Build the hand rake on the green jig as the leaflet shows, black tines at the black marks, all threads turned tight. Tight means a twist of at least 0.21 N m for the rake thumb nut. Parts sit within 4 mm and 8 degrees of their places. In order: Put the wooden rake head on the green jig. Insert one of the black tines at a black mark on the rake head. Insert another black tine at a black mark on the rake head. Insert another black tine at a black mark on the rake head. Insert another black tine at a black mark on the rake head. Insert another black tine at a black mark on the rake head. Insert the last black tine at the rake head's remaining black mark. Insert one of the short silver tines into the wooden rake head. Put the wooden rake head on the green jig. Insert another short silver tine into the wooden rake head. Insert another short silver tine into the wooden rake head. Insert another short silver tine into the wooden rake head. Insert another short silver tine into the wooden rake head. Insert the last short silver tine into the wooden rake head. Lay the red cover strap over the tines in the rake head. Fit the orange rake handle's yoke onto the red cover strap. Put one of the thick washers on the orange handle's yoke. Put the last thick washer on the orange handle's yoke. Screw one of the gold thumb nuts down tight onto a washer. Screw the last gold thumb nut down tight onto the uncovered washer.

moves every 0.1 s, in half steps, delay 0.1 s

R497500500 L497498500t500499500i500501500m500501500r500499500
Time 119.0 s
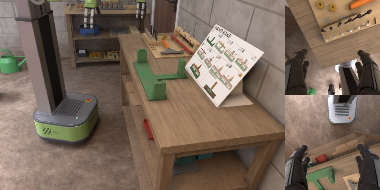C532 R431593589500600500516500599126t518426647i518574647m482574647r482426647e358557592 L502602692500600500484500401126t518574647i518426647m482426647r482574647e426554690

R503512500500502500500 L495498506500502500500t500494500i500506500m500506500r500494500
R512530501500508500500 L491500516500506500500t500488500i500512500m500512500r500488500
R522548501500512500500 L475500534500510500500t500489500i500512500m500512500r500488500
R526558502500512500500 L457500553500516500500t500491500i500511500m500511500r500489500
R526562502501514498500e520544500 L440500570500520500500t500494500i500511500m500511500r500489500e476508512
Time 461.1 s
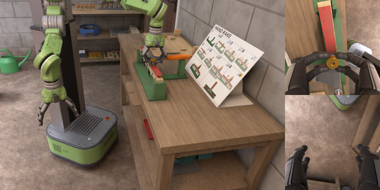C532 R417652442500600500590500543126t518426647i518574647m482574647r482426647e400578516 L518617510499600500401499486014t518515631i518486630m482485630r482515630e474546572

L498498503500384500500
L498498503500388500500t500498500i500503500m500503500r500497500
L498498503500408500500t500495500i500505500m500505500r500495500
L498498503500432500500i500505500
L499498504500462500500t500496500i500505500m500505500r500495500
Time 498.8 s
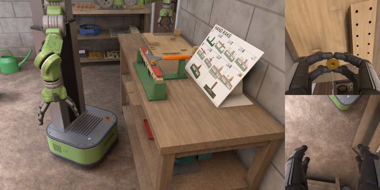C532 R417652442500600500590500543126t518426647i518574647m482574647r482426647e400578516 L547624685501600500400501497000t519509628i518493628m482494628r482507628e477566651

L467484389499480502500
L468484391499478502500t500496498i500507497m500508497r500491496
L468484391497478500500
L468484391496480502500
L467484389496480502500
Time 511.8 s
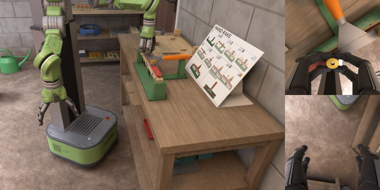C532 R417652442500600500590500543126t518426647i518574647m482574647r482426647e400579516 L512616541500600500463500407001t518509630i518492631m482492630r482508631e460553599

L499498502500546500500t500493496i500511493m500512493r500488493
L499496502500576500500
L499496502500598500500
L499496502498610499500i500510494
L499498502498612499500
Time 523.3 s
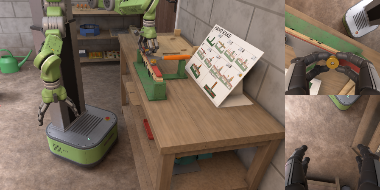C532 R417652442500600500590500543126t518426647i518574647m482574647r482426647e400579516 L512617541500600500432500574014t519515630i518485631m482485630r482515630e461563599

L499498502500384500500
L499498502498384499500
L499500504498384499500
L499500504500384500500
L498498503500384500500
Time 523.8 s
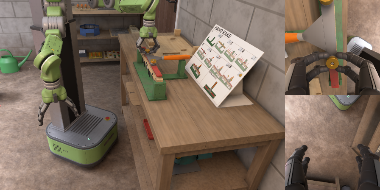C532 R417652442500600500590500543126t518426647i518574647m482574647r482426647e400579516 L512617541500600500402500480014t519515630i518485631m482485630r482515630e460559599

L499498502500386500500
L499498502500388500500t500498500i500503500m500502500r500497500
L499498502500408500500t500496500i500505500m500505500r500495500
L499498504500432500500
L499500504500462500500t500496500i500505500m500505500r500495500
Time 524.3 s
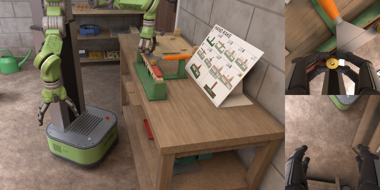C532 R417652442500600500590500543126t518426647i518574647m482574647r482426647e400579516 L512617541500600500462500408010t519513630i518487631m482487630r482513630e460554599

Lt500497500i500505500m500505500r500495500
L499498502t500501500i500505500m500500501r500495500
Li500506500m500499500r500494500
L499500502500504500500t500499499i500503498m500503498r500497498
L499502502500524500500t500495497i500508494m500509495r500492494
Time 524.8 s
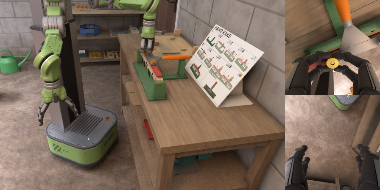C532 R417652442500600500590500543126t518426647i518574647m482574647r482426647e400579516 L512617541500600500478500402004t519511631i518491632m482490632r482510632e460554599

L499502502500548500500t500492495i500512491m500513492r500488491
L499500502498578499500t500493496i500513492m500513493r500487492
L499496502498602499500t500494497
L499496502500614500500
L499496502500616500500t499494497i500510494m500510494r500489494
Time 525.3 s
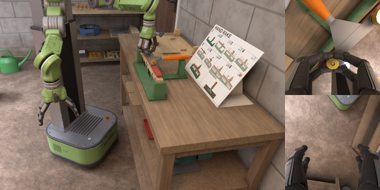C532 R417652442500600500590500543126t518426647i518574647m482574647r482426647e400579516 L512617542500600500432500426000t519506628i518495629m482495629r482506629e460556599

L499498502500616500500i500511494m500511494
L499498502500616500500
L498498503500616500500
L498498503499616502500
L498498503500616500500
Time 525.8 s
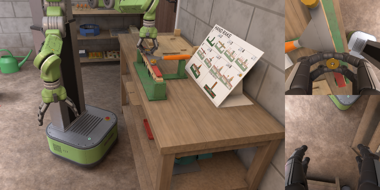C532 R417652442500600500590500543126t518426647i518574647m482574647r482426647e400579516 L512617541500600500402500521000t518506629i518495629m482495630r482506630e460560599

L498498503500616500500
L498498503500616500500
L499498504499614502500
L499498504500614500500
L499498504500616500500
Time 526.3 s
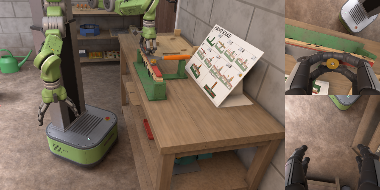C532 R417652442500600500590500543126t518426647i518574647m482574647r482426647e400579516 L512617541500600500468500595000t518506629i518496630m482495630r482506630e461565599

L500498503500616500500
L500498503500616500500
L500498503500616500500
L500498503500616500500
L500498503500616500500
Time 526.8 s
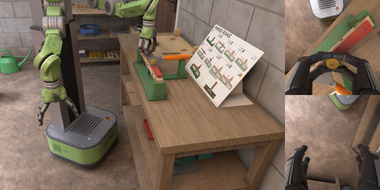C532 R417652442500600500590500543126t518426647i518574647m482574647r482426647e400579516 L511617541500600500565500576000t518506629i518496630m482495630r482506630e461570598

L500498503500616500500
L500498503500616500500
L500498503500616500500
L500498503500614500500
L499498502500616500500
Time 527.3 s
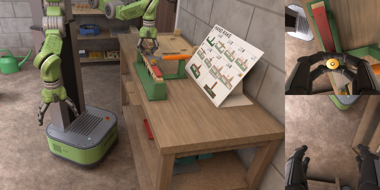C532 R417652442500600500590500543126t518426647i518574647m482574647r482426647e400579516 L511617541500600500598500483000t518506629i518496630m482495630r482506630e462574597

L499498502500616500500e502506497
L499498502500612500500t500494497r500488493e501496498
L499498502500592500500t500497498i500506495m500507495r500493495
L499498502500564500500t500504500i500497499m500498499r500501499
L499498502500516500500t500508502i500491501m500492501r500507501
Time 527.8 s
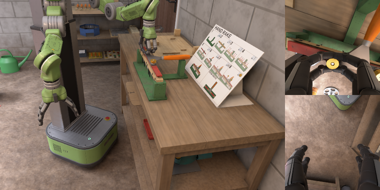C532 R417652442500600500590500543126t518426647i518574647m482574647r482426647e400578516 L512617541500600500541500409000t518506629i518495630m482495630r482506630e462576597

L499498502500468500500t500508502i500490501m500491501r500509501
L499498504500426500500t500507501i500491501m500491501r500509501
L499498504500402500500t500503501i500493501m500493501r500507501
L498498503500392500500i500497500m500498500r500502500
L499500502500390500500t500499500i500501500m500501500r500499500
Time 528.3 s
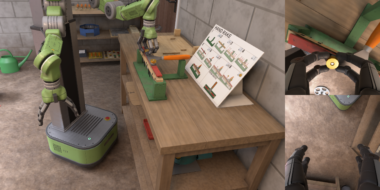C532 R417652442500600500590500543126t518426647i518574647m482574647r482426647e400578516 L512617541500600500569500427015t518515631i518484630m482484631r482516631e462574597

L499500502500390500500
L499500502500390500500
L498498503500390500500
L499498504500390500500
L500498503500388500500
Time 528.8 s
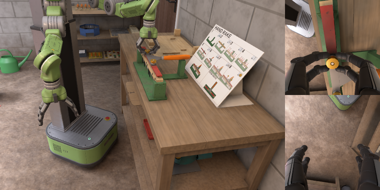C532 R417652442500600500590500543126t518426647i518574647m482574647r482426647e400578516 L511617541500600500599500517014t518515631i518485630m482485631r482515630e461568598

L499498502500388500500
L499498502500390500500
L498500503500390500500
L499498504500390500500e500496500
L499498502500390500500
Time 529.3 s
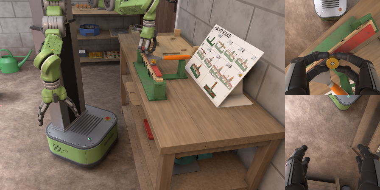C532 R417652442500600500590500543126t518426647i518574647m482574647r482426647e400578516 L512617541500600500539500592013t518515631i518485630m482485631r482515630e461563599

L499498502500390500500
L499498502500388500500
L499500504500388500500
L500498503500390500500
L499498502500390500500
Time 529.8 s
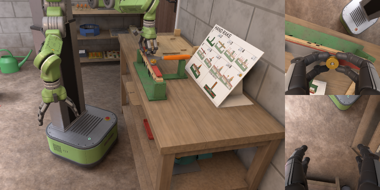C532 R417652442500600500590500543126t518426647i518574647m482574647r482426647e400579516 L512617541500600500444500583013t518515631i518485630m482485631r482515630e460559599

L499498502500390500500
L498498503501390498500
L499498504501388498500
L499498502498388499500
L499500502498390499500
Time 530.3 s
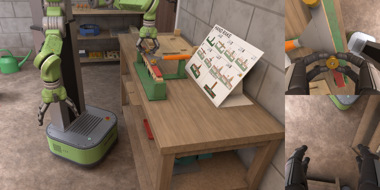C532 R417652442500600500590500543126t518426647i518574647m482574647r482426647e400579516 L512617541500600501400500499013t518515631i518485630m482485631r482515630e460554599

L498500503500390500500
L498498503500394500500t500498500i500503500m500503500r500497500
L500498503500410500500t500495500i500505500m500505500r500495500
L499498502500434500500m500505500
L499498502500464500500t500501500i500505500m500505500r500495500
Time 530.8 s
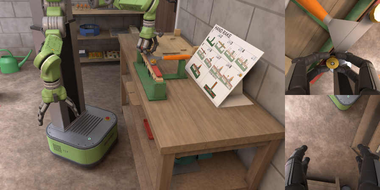C532 R417652442500600500590500543126t518426647i518574647m482574647r482426647e400579516 L512617541500600500442500419010t518513631i518487630m482487631r482513631e460554599

Li500505500m500505500r500495500
Li500505500m500505500r500495500
Lt501500500i500503500m500503500r500497500
L499500502500504500500t500494498i500507496m500507496r500493496
L499500502500522500500t500487493i500517488m500517488r500483488
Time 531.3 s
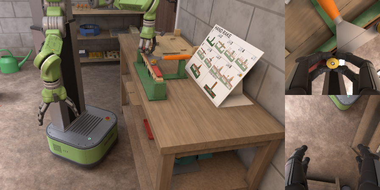C532 R417652442500600500590500543126t518426647i518574647m482574647r482426647e400579516 L512617542500600500455500411006t518514631i518492632m482492632r482508632e460554599

L499500502500544500500t500481487i500526478m500526478r500474478
L499498502498572499500t500481486i500528475m500528475r500472475
L499496502498594499500t500483488i500526477r500472476
L499496502500606500500
L499496502500608500500t500483487i500527476m500528475r500471475
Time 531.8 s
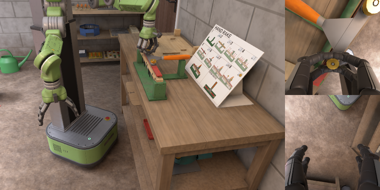C532 R417652442500600500590500543126t518426647i518574647m482574647r482426647e400579516 L512618542500600500419500441000t519505628i518496629m482496629r482505629e460556599

L499496502500606500500i500528476
L498498503500606500500
L498498503500608500500t499483486i500528475m500529474r500470474
L498498503500608500500t499482486
L498498503500606500500
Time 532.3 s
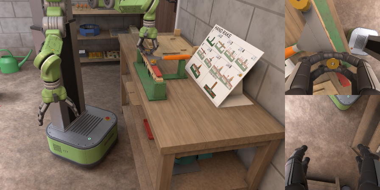C532 R417652442500600500590500543126t518426647i518574647m482574647r482426647e400579516 L512617541500600500406500533000t519505629i518496630m482496630r482505630e460560599

L498498503500606500500t500482485
L498498503499608502500t500482485r500471473
L498498503500608500500i500527475m500528474r500472474
L499498504500606500500t500483486i500526476m500528475r500472475
L499498504500606500500i500526477m500527476r500473476
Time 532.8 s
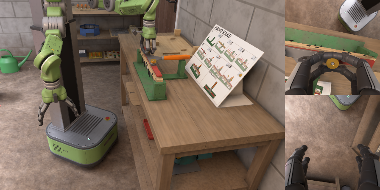C532 R417652442500600500590500543126t518426647i518574647m482574647r482426647e400579516 L512617541500600500473500596000t518505630i518496630m482496631r482505631e460564599

L499498504500608500500
L500498503500602500500t500484487i500525478m500526477r500473477
L500498503500580500500
L500498503500558500500r500474477
L500498503500544500500t500485488i500524480m500525479r500475479
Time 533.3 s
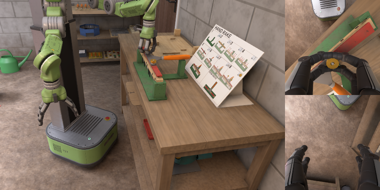C532 R417652442500600500590500543126t518426647i518574647m482574647r482426647e400579516 L511617541500600500557500582000t518505630i518496630m482496631r482505631e461568598

L500498503500542500500
L500498503500542500500t500484487i500525478m500526477r500474477
L500498503500542500500i500525479m500526478
L500498503500540500500m500525478r500474478
L500498503500540500500t500485488m500525479
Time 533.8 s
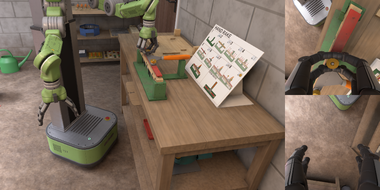C532 R417652442500600500590500543126t518426647i518574647m482574647r482426647e400579516 L511617541500600500584500554000t519505630i518496630m482496631r482505631e461570598

L500498503500540500500i500523481m500524480r500476480
L500498503499542502500
L500498503499542502500
L500500503500542500500t500486489m500523481
L500500503500542500500i500522482r500477481
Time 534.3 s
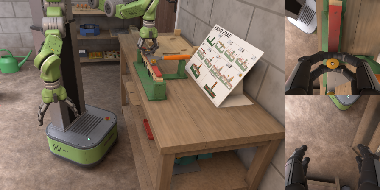C532 R417652442500600500590500543126t518426647i518574647m482574647r482426647e400579516 L511617541499600500598500520000t519504630i518496630m482496631r482505631e462572598

L500498503500542500500
L500498503500540500500
L500498503500542500500t500487490i500522483m500522482r500477482
L499498502500542500500t500488490i500521484m500521483r500478483
L499500502500540500500t500489491i500520485m500520484r500479484
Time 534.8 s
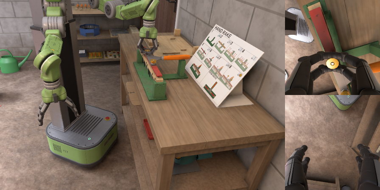C532 R417652442500600500590500543126t518426647i518574647m482574647r482426647e400579516 L512617541500600501598500483000t519504630i518496630m482496631r482505631e462573597

L500500503500530500500m500520485
L500498503500522500500m500520484
L500500503500516500500t500490492i500519486m500519486r500480485
L500500503500514500500t500491493i500518488m500517487r500481487
L500500503499514502500i500517488m500516488r500482487
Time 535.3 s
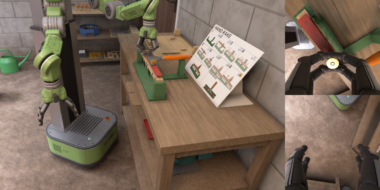C532 R417652442500600500590500543126t518426647i518574647m482574647r482426647e400579516 L511617541500600501591500459000t519503630i518495630m482497631r482506631e462575597

L500500503500514500500t499492493i500516489m500515488r500483488
L500500503500516500500t499483484i500531472m500529472r500468471
L499500502500498500500
Lt500483484m500529472
L499498502
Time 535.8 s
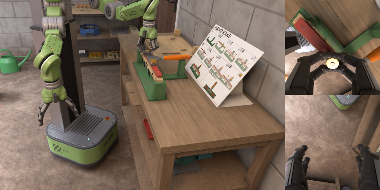C532 R417652442500600500590500543126t518426647i518574647m482574647r482426647e400579516 L512617541500600500587500452000t518503630i518495630m482497631r482506631e462575597

hold
hold
L499500502500508500500
L500500503500516500500
L500500503500522500500
L500500503500522500500
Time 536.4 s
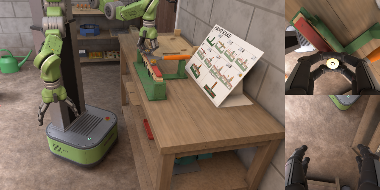C532 R417652442500600500590500543126t518426647i518574647m482574647r482426647e400579516 L511617541500600500586500449000t519503630i518495630m482498631r482506631e462575597

L499500502500514500500
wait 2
Lt500486486i500528476m500525475r500470475
Lt500497494i500513489m500510488r500485488
Lt500512499i500493498m500490497r500506497
Lt500518501i500485500m500482499r500513499
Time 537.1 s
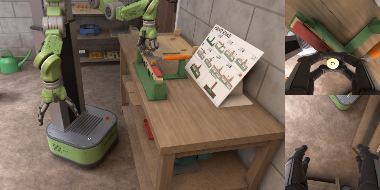C532 R417652442500600500590500543126t518426647i518574647m482574647r482426647e400579516 L511617541500600500581500442000t519503630i518495630m482498631r482506631e462575597

Lt500518504i500484502m500479501r500515501
Lt500513503i500486502m500481502r500513501
Lt500503500i500495501m500492501r500505501
L499498504t500499499i500499500m500500501r500501500
L500488503i500502500r500498500
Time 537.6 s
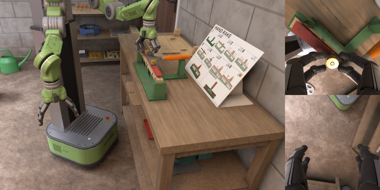C532 R417652442500600500590500543126t518426647i518574647m482574647r482426647e400579516 L511617541500600500581500441029t519523632i518478631m482476630r482522630e462575597

L499470502m500503500
L499456502t500505500i500496500m500496500r500505500
L496452502t500511500i500489500m500490500r500511500e501456498
Re501502498 L488456499t500514505i500484507m500484507r500516507e496456499
L477462491t500514511i500482514m500482514r500518514
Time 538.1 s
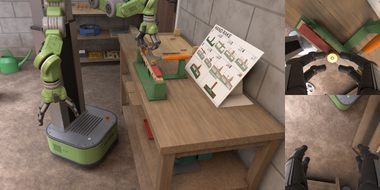C532 R417652442500600500590500543126t518426647i518574647m482574647r482426647e400578516 L511610541500600500581500441034t519525631i518476631m482475631r482525631e462570597

L462474485t500517514i500485513m500485513r500515513
L450480476t499517510i500482509m500482509r500518509
L443490473t499517505i500482504m500482504r500518504
L441492472t500519502i500481502m500481502r500519502
L441492472t500520500i500481500m500482500r500519500
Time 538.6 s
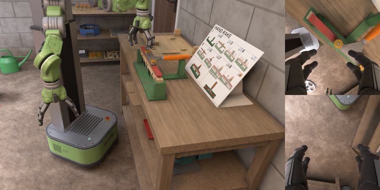C532 R417652442500600500590500543126t518426647i518574647m482574647r482426647e400579516 L501604536500600500581500441087t518551646i518448647m482448647r482552646e458564596

L440494474t500516500i500484500m500484500r500516500
L440492474t500510499i500490499m500490499
L440494474t500505500
L444494475t500502500
L450494476
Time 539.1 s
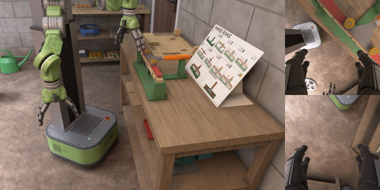C532 R417652442500600500590500543126t518426647i518574647m482574647r482426647e400579516 L486602529500600501581500441126t518574646i518426647m482426647r482574647e452562594

L460494481
L469494488
L482496494
hold
hold
